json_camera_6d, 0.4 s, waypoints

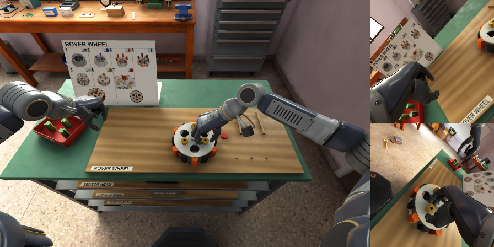R 77 62 636, 0 62 79, -100 4 -3, 28, tips 15 25 124, 24 69 125, 6 68 125, -10 40 61, -22 41 55. L -296 -4 591, 0 61 79, -26 76 -59, 17, tips 15 -25 124, 15 -69 126, 6 -43 74, -10 -40 66, -21 -39 59. Base. Head 0 52. Camera 638, 0 -61 -79
{"right": {"position": [0.077, 0.062, 0.636], "rotation": [0.049, 0.786, -0.616, -0.999, 0.040, -0.028], "gripper": 0.028, "thumb": [0.015, 0.025, 0.124], "index": [0.024, 0.069, 0.125], "middle": [0.006, 0.068, 0.125], "ring": [-0.010, 0.040, 0.061], "little": [-0.022, 0.041, 0.055]}, "left": {"position": [-0.296, -0.004, 0.591], "rotation": [0.964, 0.211, -0.160, -0.265, 0.762, -0.591], "gripper": 0.017, "thumb": [0.015, -0.025, 0.124], "index": [0.015, -0.069, 0.126], "middle": [0.006, -0.043, 0.074], "ring": [-0.010, -0.040, 0.066], "little": [-0.021, -0.039, 0.059]}, "base": [0.000, 0.000, 0.000], "head": [0.002, 0.907]}

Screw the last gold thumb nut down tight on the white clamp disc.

{"right": {"position": [0.076, 0.062, 0.636], "rotation": [0.825, 0.443, -0.350, -0.565, 0.651, -0.507], "gripper": 0.027, "thumb": [0.015, 0.027, 0.124], "index": [0.024, 0.067, 0.126], "middle": [0.006, 0.067, 0.126], "ring": [-0.010, 0.041, 0.067], "little": [-0.021, 0.039, 0.059]}, "left": {"position": [-0.296, -0.004, 0.592], "rotation": [0.964, 0.211, -0.160, -0.265, 0.762, -0.591], "gripper": 0.017, "thumb": [0.014, -0.025, 0.124], "index": [0.015, -0.069, 0.126], "middle": [0.006, -0.043, 0.075], "ring": [-0.010, -0.041, 0.066], "little": [-0.021, -0.039, 0.060]}, "base": [0.000, 0.000, 0.000], "head": [0.003, 0.907]}
